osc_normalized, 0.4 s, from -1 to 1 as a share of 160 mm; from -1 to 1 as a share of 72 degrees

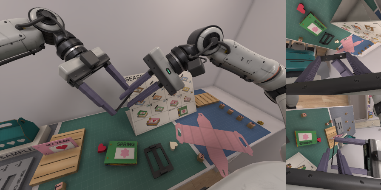R 396 -101 1067, 25 74 -63, 44 49 75, 24. L 408 -84 1062, -43 -49 -75, 60 -78 16, 89. Base. Head -26 36. Camera 149 -38 1264, 73 -35 -58, -43 -90 0

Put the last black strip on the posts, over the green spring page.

[-0.020, -0.069, 0.057, 0.000, 0.000, 0.000, 1.00, -0.012, 0.111, -0.221, 0.095, -0.045, 0.073, -0.31, 0.000, 0.000, 0.000, 0.000, 0.000]
